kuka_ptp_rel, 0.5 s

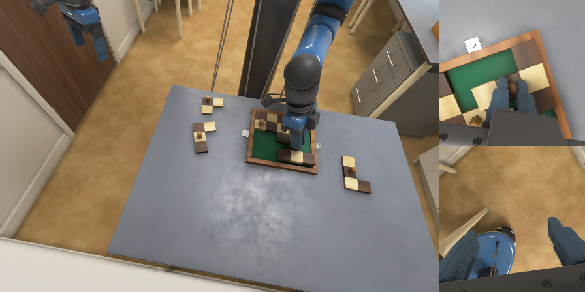R joints 19 7 109 0 -108 164, 471 -350 132, 14 -4 -99, -5 -100 4, 94. L joints 6 -14 115 -20 -96 75, 351 319 52, 4 34 -94, 99 -11 0, 14. Torso joints 787. Base. Camera 780 282 580, -46 -23 -86, -54 84 6

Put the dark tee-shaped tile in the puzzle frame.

L: PTP_REL {A1 -0.01, A2 -0.06, A3 -0.72, A4 0.03, A5 0.73, A6 0.27}
L: GRIP(0.0)
